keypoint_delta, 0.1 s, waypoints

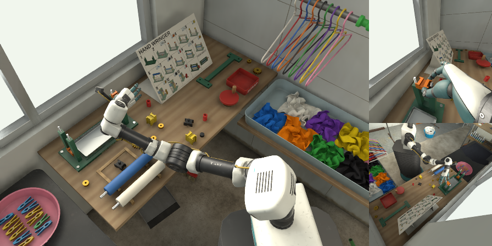R -295 1070 989, -45 76 47, 61 -12 78, 63, tips 25 37 125, 21 76 127, 4 153 102, -17 145 97, -38 123 86. Base. Camera 1255, 0 78 62, 100 0 0

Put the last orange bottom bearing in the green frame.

R499543501510499509492503487t500511497i500488498m500500500r500499501l500501499 B500500500
